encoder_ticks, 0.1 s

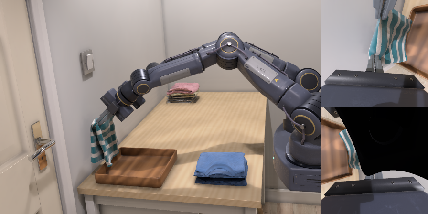R joints -15 65 14 49 -41 25 -62, 777 65 214, 71 37 -60, 64 0 77, 3. L joints -34 68 -69 61 -110 -31 53, 782 178 214, 77 0 -64, -64 0 -77, 2. Torso joints 481. Base. Camera 190 1355 634, 28 -92 -28, -96 -27 -8
1878,2783,2208,2602,1583,2328,1343,3,1663,2820,1261,2747,795,1693,2654,2,481,0,0,2048

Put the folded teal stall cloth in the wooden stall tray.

1880,2788,2192,2622,1577,2299,1359,6,1668,2823,1287,2767,819,1726,2615,0,481,0,0,2048
